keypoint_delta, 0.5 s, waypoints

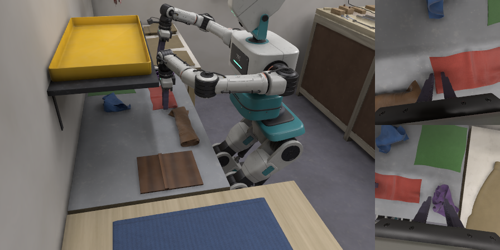R -151 623 1585, -20 98 -4, -21 0 98, 40. L -101 742 1265, -4 100 7, -20 -7 98, 23. Base. Camera 756, 1 56 83, 100 -1 0

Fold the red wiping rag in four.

R500500500 L499503507502501488497499514 B500500500
